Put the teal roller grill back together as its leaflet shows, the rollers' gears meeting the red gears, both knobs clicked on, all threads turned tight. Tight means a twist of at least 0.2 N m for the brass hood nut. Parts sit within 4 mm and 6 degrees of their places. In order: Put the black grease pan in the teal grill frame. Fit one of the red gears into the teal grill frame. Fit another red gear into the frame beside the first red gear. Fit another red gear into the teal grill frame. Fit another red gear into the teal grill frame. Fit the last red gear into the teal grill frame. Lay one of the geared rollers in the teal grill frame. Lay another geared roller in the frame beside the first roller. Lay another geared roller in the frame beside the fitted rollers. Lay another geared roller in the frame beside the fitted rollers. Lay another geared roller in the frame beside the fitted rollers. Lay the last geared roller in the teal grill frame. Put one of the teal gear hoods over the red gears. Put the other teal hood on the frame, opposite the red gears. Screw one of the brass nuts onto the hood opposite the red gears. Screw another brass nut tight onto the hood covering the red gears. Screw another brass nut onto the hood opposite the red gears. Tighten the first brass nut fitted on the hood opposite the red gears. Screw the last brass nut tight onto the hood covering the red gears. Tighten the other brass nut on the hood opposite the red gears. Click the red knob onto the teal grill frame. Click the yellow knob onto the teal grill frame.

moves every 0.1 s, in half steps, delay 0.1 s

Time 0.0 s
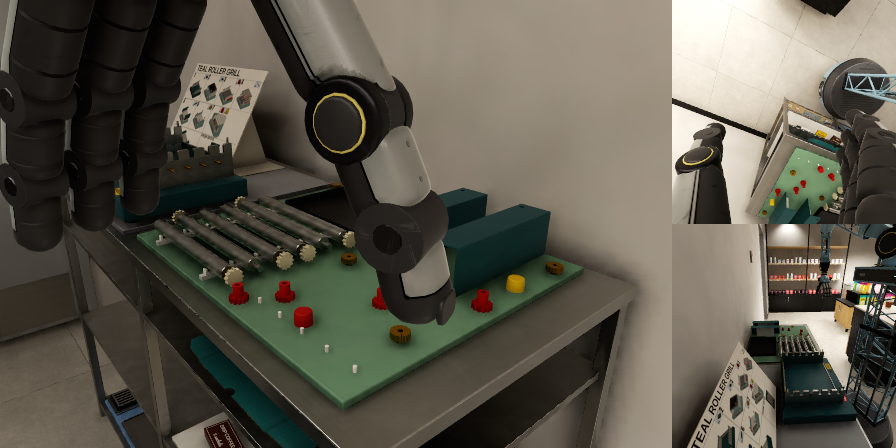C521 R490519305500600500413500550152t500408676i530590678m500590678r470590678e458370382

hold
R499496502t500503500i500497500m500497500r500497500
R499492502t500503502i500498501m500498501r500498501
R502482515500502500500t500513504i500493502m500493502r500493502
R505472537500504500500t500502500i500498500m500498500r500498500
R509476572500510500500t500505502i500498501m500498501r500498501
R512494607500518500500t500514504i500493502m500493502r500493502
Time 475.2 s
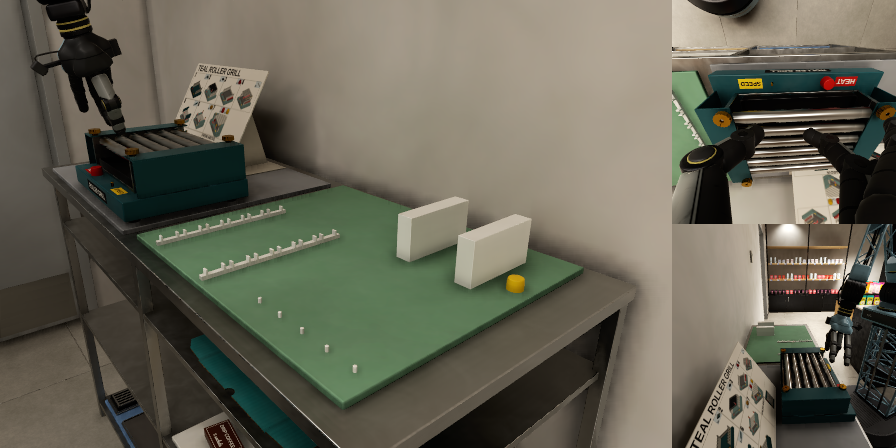C521 R389543524515597519453490588052t500461676i530625657m500537678r470625657e364383444

R623482433505574512500
R619488434505576512500
R615490439505576510500
R610492442503576508500
R606494444505576507500
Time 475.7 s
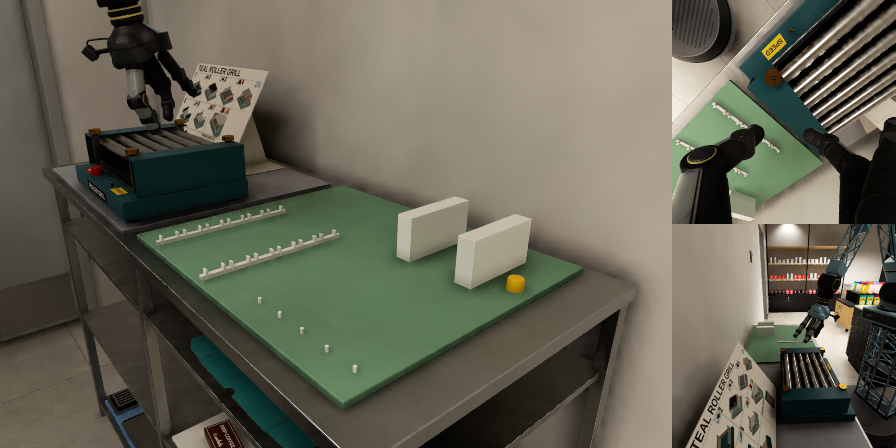C521 R419540508516598513520484597052t500461676i530625657m500537678r470625657e372381437

R604496442505576507500
R603498444505576504500
R599498446505576504500
R597500447505576504500
R597500447506576502500
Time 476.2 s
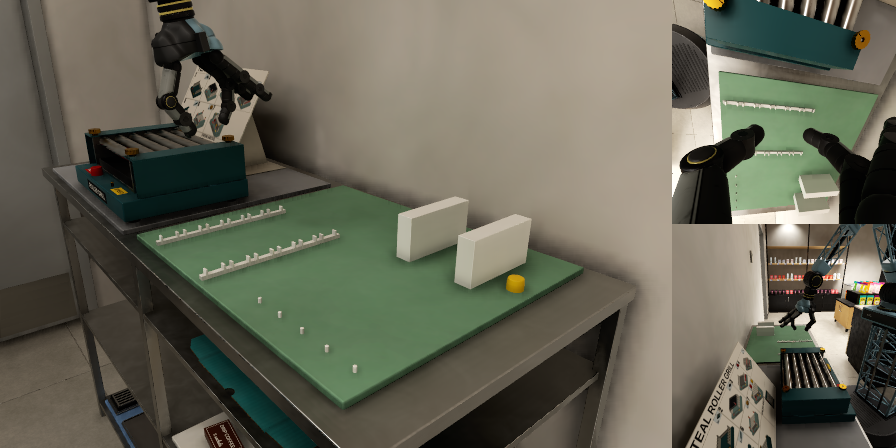C521 R446539493517598506578483560052t500461676i530625657m500537678r470625657e378384437

R597500447507576501500e529518512
R596500449506576500500e531520514
R596502448506576500500
R596504449506574500500
R596504449505574497500
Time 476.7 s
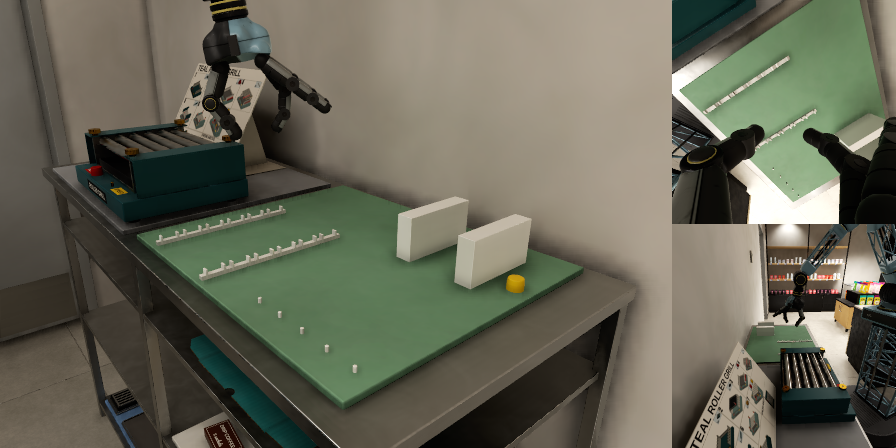C521 R471540480517599500598483496052t500461676i530625657m500537678r470625657e387389441

R597504447505576497500
R596504449507576495500
R597506447507576495500
R599506446505576494500
R601508445507576492500
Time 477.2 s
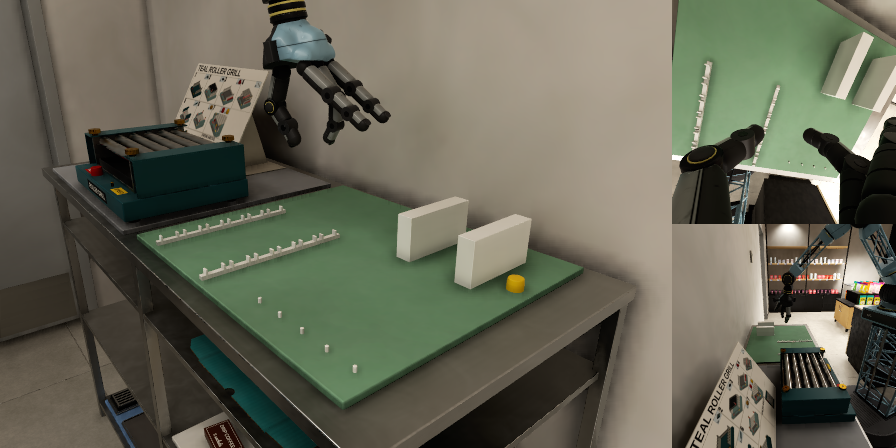C521 R496541466517598494572483433052t500461676i530625657m500537678r470625657e397400448

R604508445507574492500
R604510442508574491500
R608512441506576490500
R611514440506576490500
R616518437508574488500
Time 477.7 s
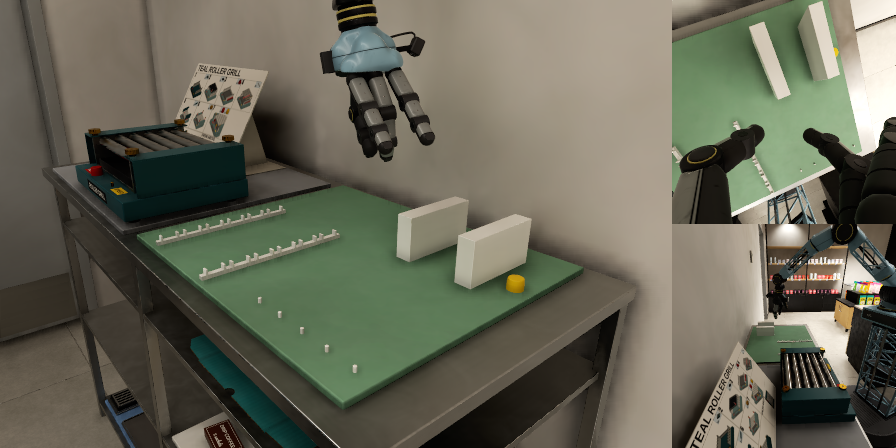C521 R524544451517598488512486402052t500461676i530625657m500537678r470625657e413417455

R620522433506574487500
R622528431506572487500
R622536434506568487500
R615552436506562487500
R605564441506556487500
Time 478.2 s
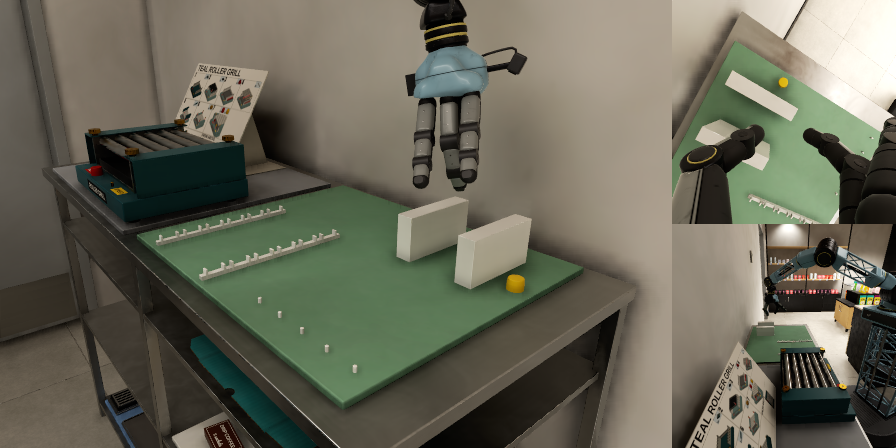C521 R555552434517597482451493413052t500461676i530625657m500537678r470625657e434444451

R582580455505544488500
R560588468504534490500
R534582482502520491500
R515564492502508494500
R504538498501502496500
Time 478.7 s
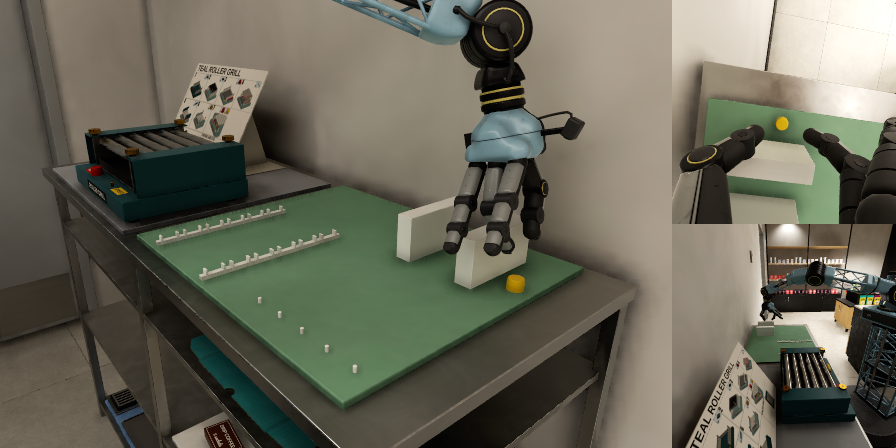C521 R569572427518596480429499430052t500461676i530625657m500537678r470625657e447468444

R500518500
R500506500
hold
hold
hold
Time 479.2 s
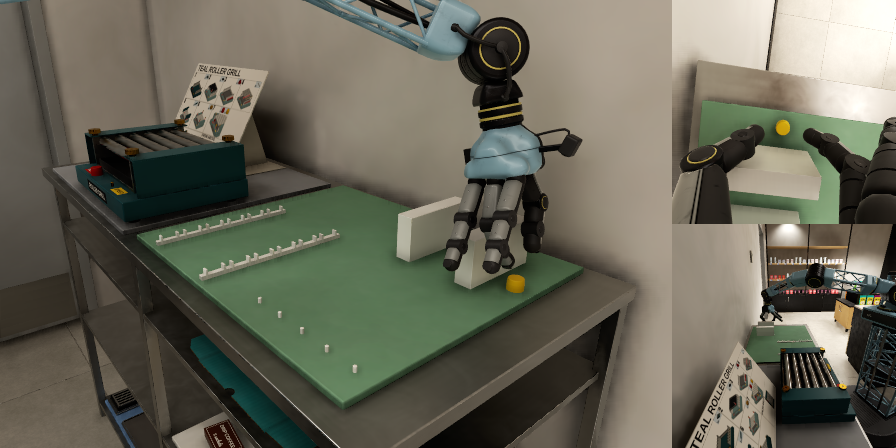C521 R569575426519596480429500430052t500461676i530625657m500537678r470625657e447469444

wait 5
R500502500t500504500m500497500
R500508500t500507500m500494500
R500522500t500510500m500490500
R500536500t500512500m500489500
R500546500t500512500m500489500
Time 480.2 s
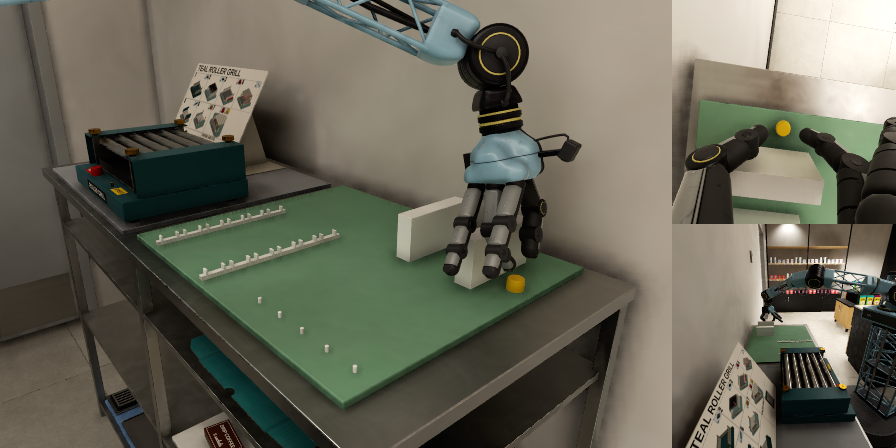C521 R569579426519596480429500430034t500470676i530625657m500528678r470625657e447472444

R502544501t500511500m500489500
R500530500t500503499i500499501m500496499r500499500
R500514500t500501500i500499500m500500501r500500499
R499504502t500503499m500496499r500500499
Rt500508498i500497502m500489497r500496504
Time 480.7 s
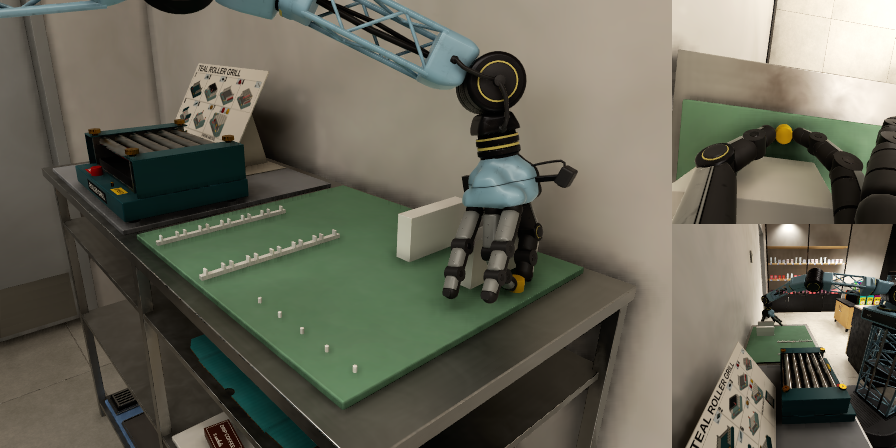C521 R569585426519596480429500430020t500477676i530621660m500521678r470624657e448476444

Rt500512496i500496503m500482493r500495504
R500500500i500494504m500482493r500492506
Rt500511496i500495504r500492506
Ri500497502r500492506
Ri500499501r500492505
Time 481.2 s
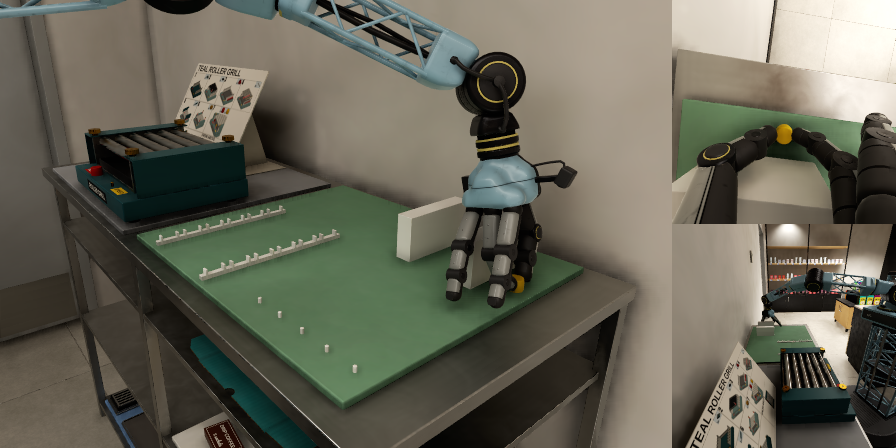C521 R569585427519596480429500430017t500479675i530610669m500520678r470614665e448476444

R500496500r500492505
R500486500i500497502r500492505
R497458500i500498501r500493504
R492426503500498500500r500492504
R479396508500494500500i500499501r500492504
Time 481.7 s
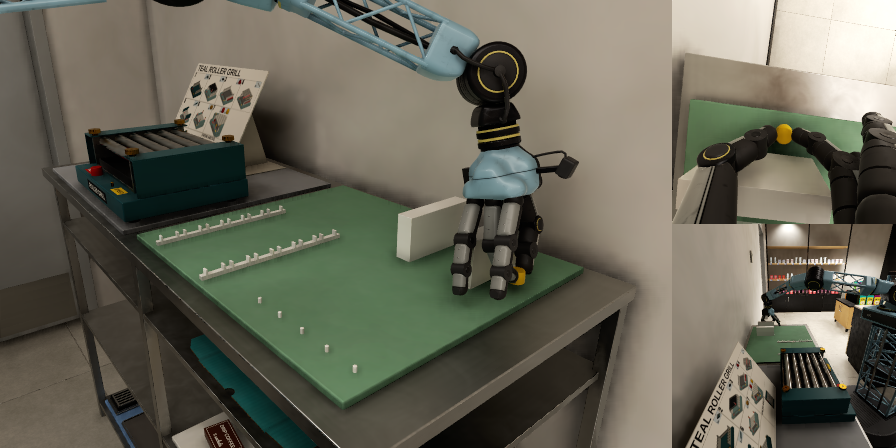C521 R568578427519596481429500429017t500479675i530607671m500520678r470602672e447470445

R467380513500490503500i500496502
R446382525500488503500i500496502r500496503
R426394533500488503500i500499501r500496502
R406410543500486503500i500497501
R391426548500484503500
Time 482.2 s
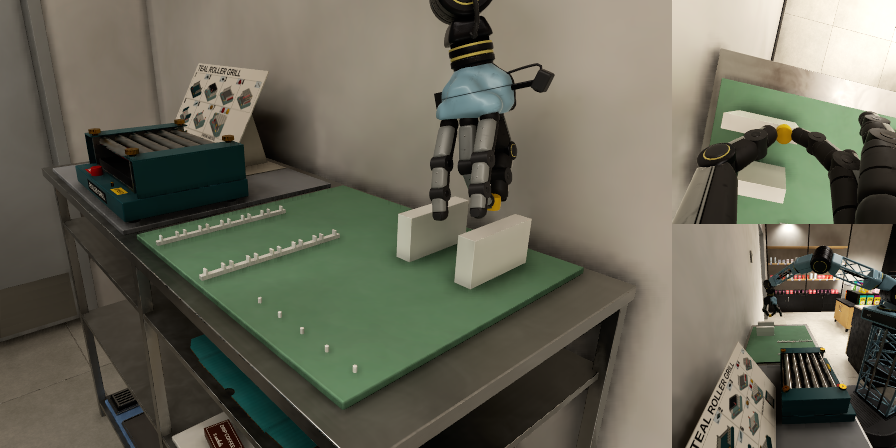C521 R553550434520596484437500422017t500479675i530606672m500520678r470595676e432441453

R383442551500484503500i500502498
R377454555499484504500
R375464558499482504500
R375472558499480504500
R372476558500480503500
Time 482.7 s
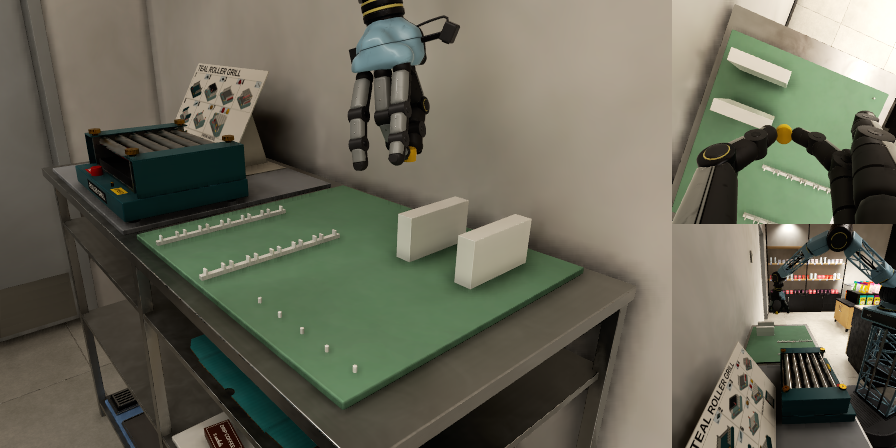C521 R522539447522597487450500413017t500479675i530601675m500520678r470594676e406415460

R370480556500480503500
R369484558500480503500
R372486558500478503500
R372488558500478503500
R372490558500478503500
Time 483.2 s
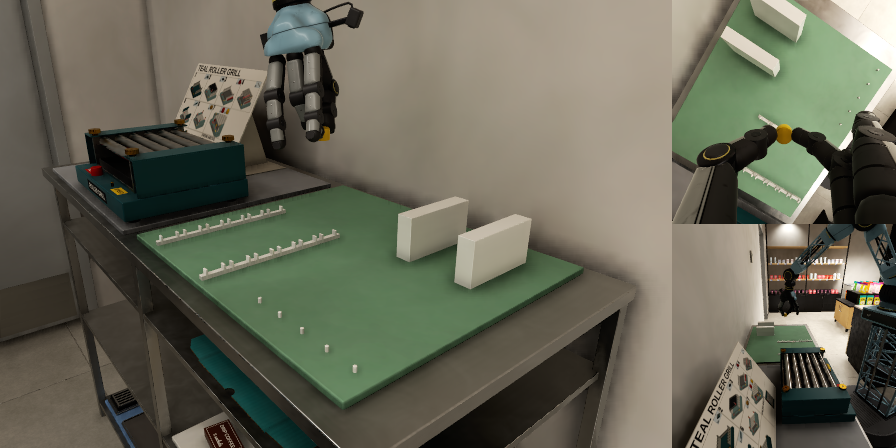C521 R489534462523597492468500405017t500479675i530601674m500520678r470594676e381398460

R372494558500478503500
R372496558500478503500
R372496558499478502500
R372496558499478502500
R372500558500478500500
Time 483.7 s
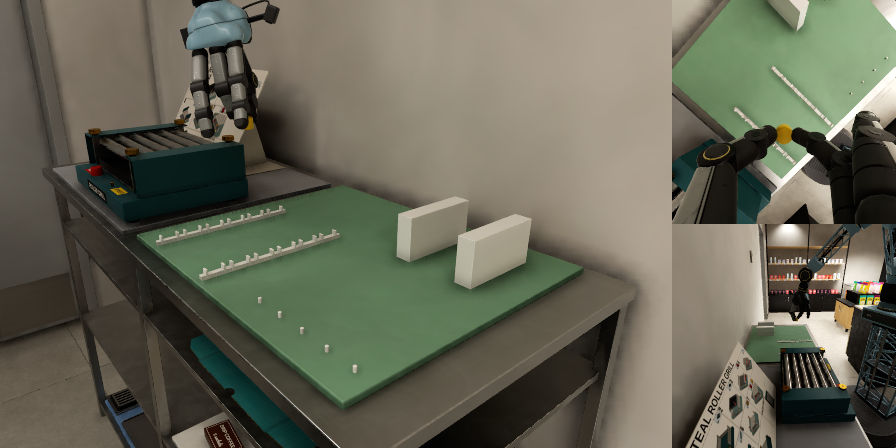C521 R456533477524597497487500401017t500479675i530601674m500520678r470594676e357387455

R372504558500478500500
R372506558500478500500
R372506558500480500500
R373510556500480500500
R373514556500480500500
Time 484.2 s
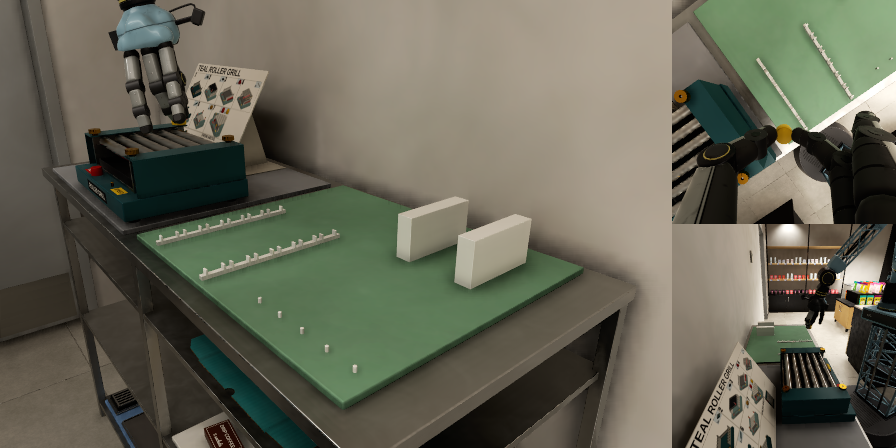C521 R423534492526597501506500400017t500479675i530601674m500520678r470594676e337383451

R373520556500482500500
R375524558500484500500
R377534555500484500500
R382544553500484500500e447516518
R390560550500486500500
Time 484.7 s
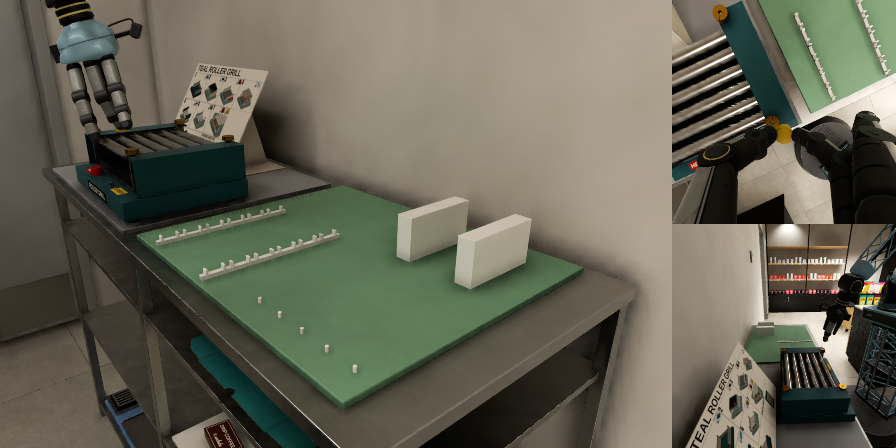C521 R391542506526596505521499402017t500479675i530601674m500520678r470594676e319385453

R404572546500488500500
R430586540502490501500
R458588532502492501500
R487576521502494501500
R501558514
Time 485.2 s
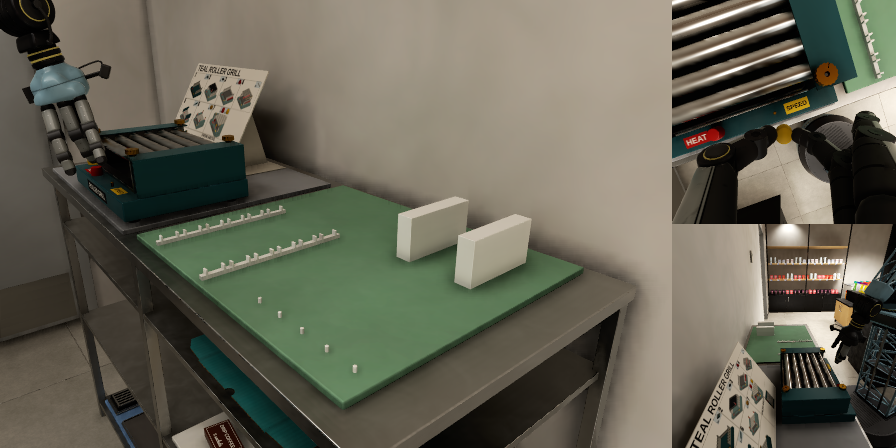C521 R375562516526596507529499404017t500479675i530601674m500520678r470594676e313397468

R506532508
R505514504
R503502500
R501500498
hold
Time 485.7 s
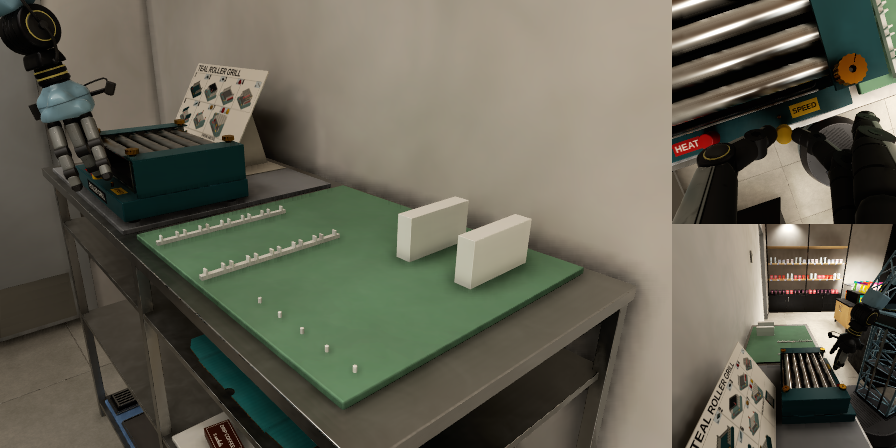C521 R375567517526596507529500404017t500479675i530601674m500520678r470594676e316400472

hold
hold
R503500503t500513495i500507495m500478491r500502500
R506502505t500521491i500508495m500467484r500503499
R514506512500500497500t500523490i500507495m500464481r500501500
R519508514i500506496
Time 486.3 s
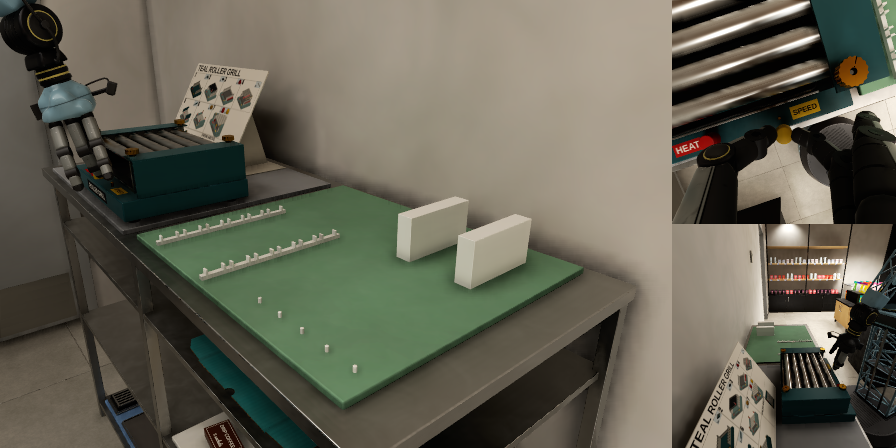C521 R376567518526596508529500404016t500479675i530603673m500519677r470596676e316400473

R519512514m500465482r500499500
R518512513501500498500m500466482
R509516508i500504497m500466483r500499500
R500518503
R500516500
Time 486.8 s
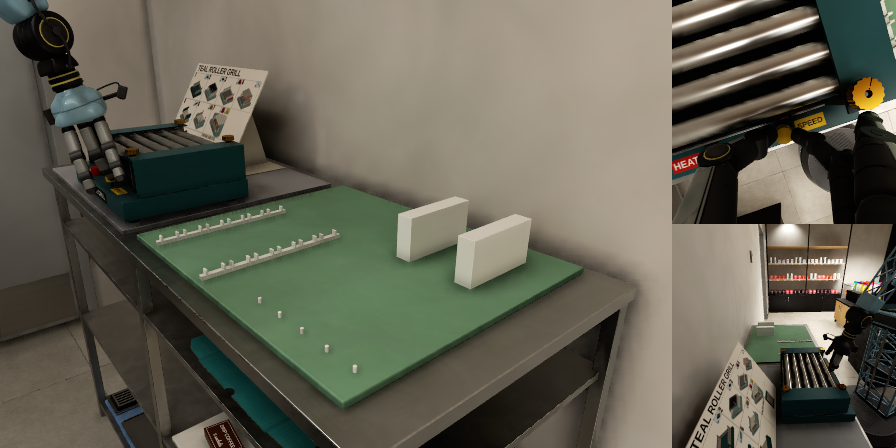C521 R380571521528596508530499404016t500479675i530603673m500519677r470595676e318404477

R503508500t500521491m500467483
R500502500
hold
R500500500
hold
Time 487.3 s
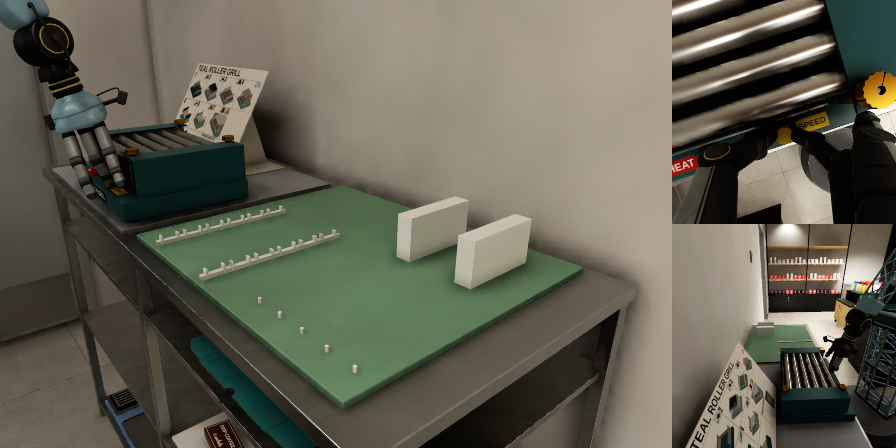C521 R380572521528596508529499404016t500479675i530602674m500519677r470595676e318405478

hold
R500502500
R500506500
R500512500
R500520500
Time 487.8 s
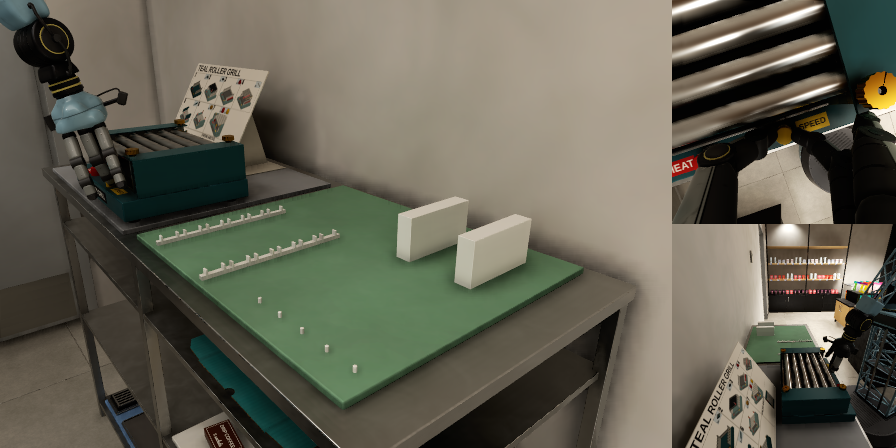C521 R380573521528596508529499404016t500479675i530602674m500519677r470595676e319405478

R500524500
R500526500t500523490m500465483
Rt500525489m500461481
R501522498t500526488m500460479
R501514498
R501504498
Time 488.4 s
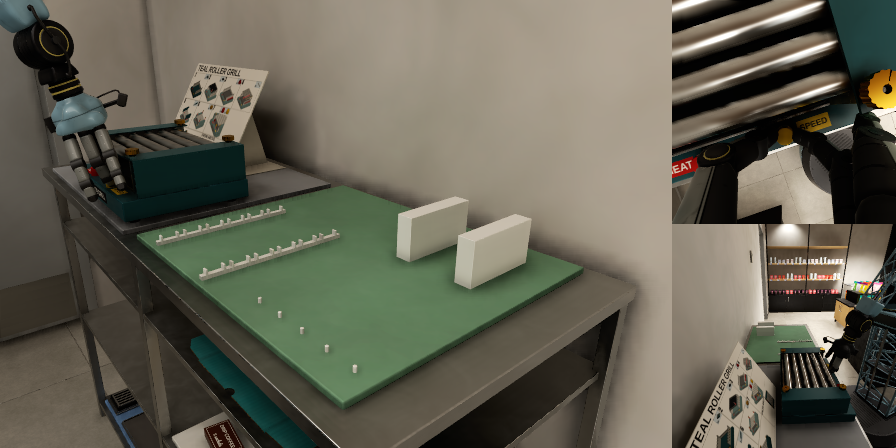C521 R380573521528596508529500404016t500480674i530602674m500520677r470595676e319406479

R501500498
R501498498m500460479
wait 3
Rt500524489m500463481r500499501
Rt500519492i500505497m500470487r500498501
R500498500t500513495m500478492r500497501
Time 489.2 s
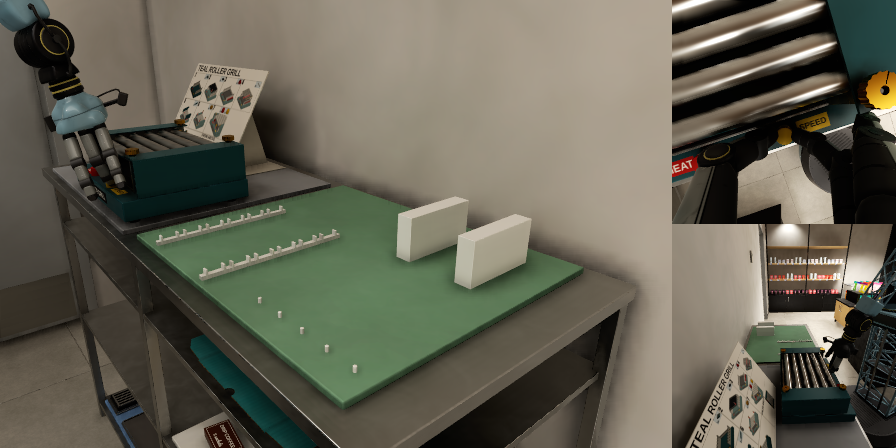C521 R380573521528596508529499404016t500480675i530602674m500520677r470594677e319405478

Rt500509497m500484495r500498501
R500494500t500507498m500488496r500501500
R500492500t500505498i500503498m500490497
R501492498t500505499i500503498m500492498r500502499
R501492498t500504499i500505497m500493498r500504498
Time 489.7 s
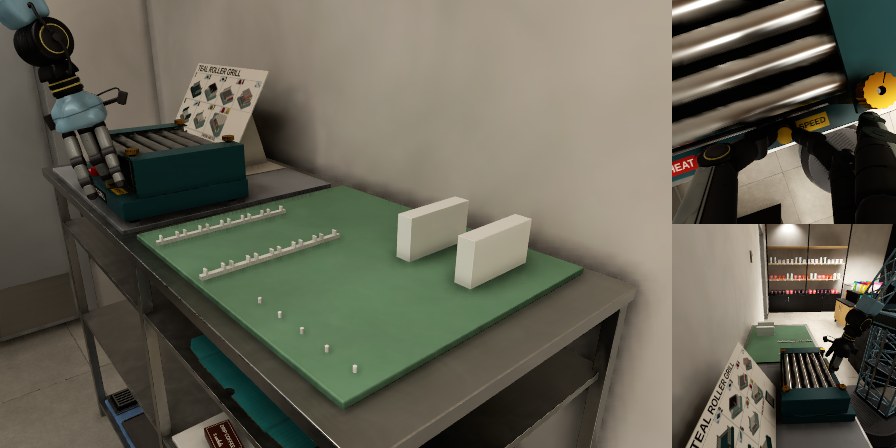C521 R380572521528596508529499404017t500479675i530605672m500520678r470594677e318405478

Rt500503499i500506496m500495498r500507497
Ri500507495m500496499r500509496
Ri500506495m500497499r500509495
Rt500502500i500506496r500508495
Rt500501500i500502498m500498500r500505497
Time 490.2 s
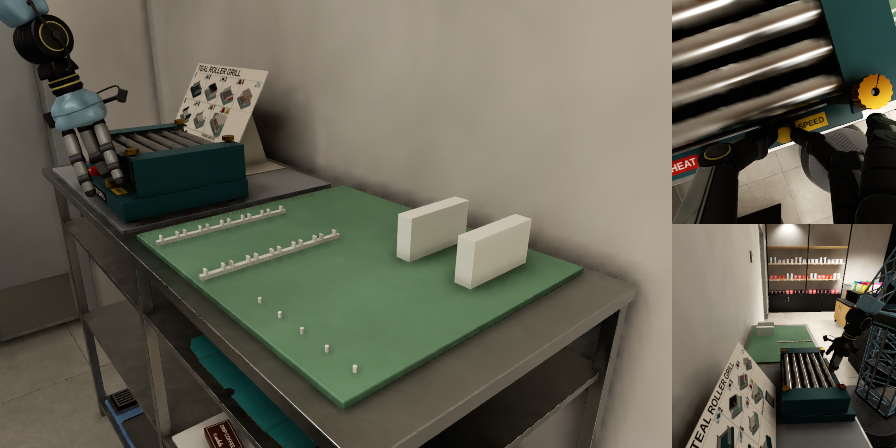C521 R380571521528596508529499404015t500480675i530613666m500519677r470605671e318404477

R500502500i500499501m500499500r500499501
Rt500500499i500496503m500501500r500495503
R500504500t500499500
Rm500501500
Rt500498500m500501500
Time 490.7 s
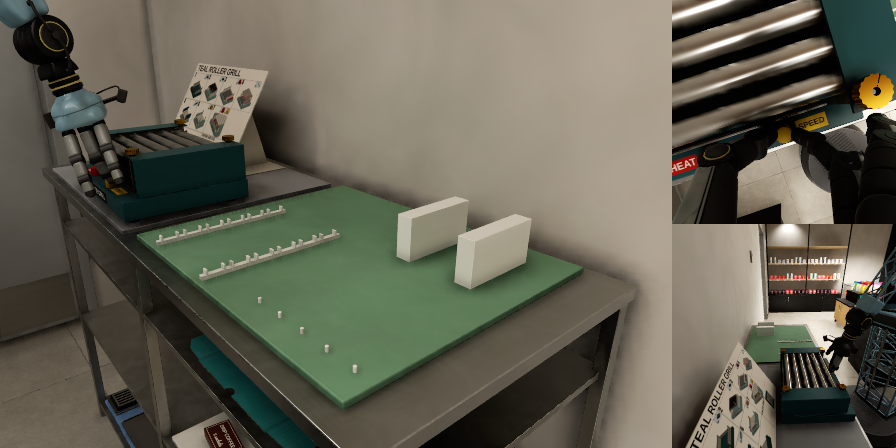C521 R380571521528596508529499404018t500479675i530611668m500520678r470602673e318404478

Rt500496500m500503500
Rt500497500i500501499m500501500r500501500
R500498500t500495500i500502499m500504500r500502499
R500494500t500492500i500508494m500507500r500512493
R497480497t500490500i500510492m500511500r500515490
R494466495t500488500i500509493m500512500r500513490
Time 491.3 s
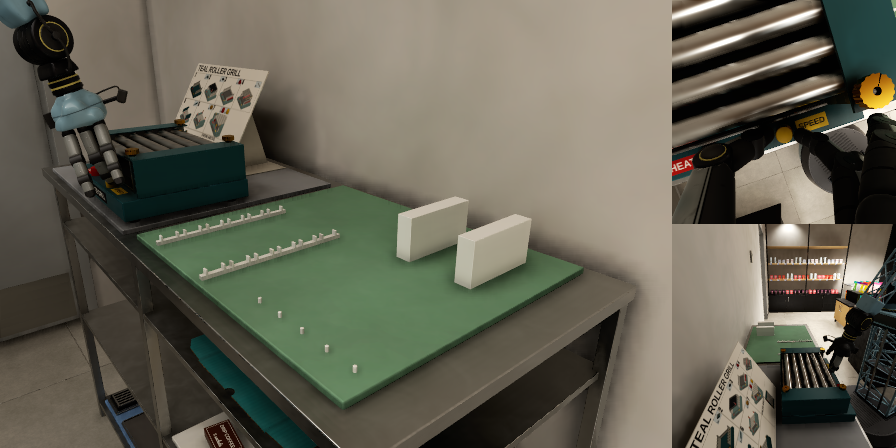C521 R380571521528596508529499404030t500472676i530615665m500526678r470609669e317403476

R488440489t500488500i500507494m500512500
R485418487t500490500i500505496m500509500r500506495e469450435
R485396490r500506495e466442417
R489388491e469444411
R494398495i500501499r500505496
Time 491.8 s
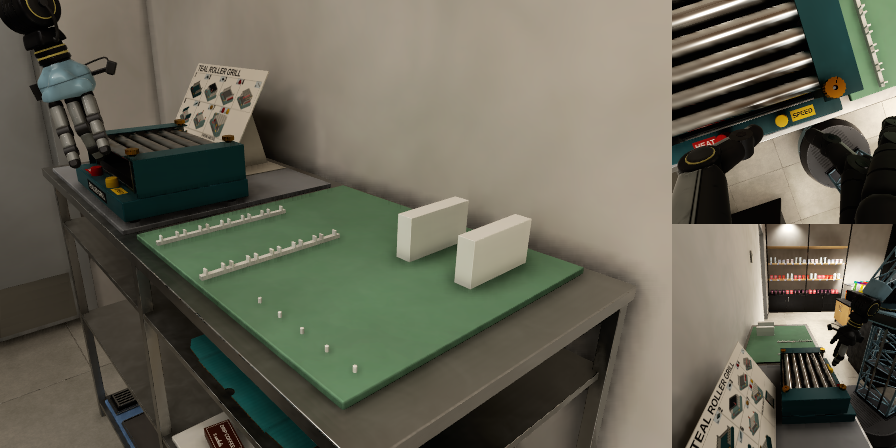C521 R377551518527596508530500404058t500458676i530624658m500540678r470617664e311391459

R497416497
R500448500r500505496
R502476501r500505495
hold
R502500501r500504496
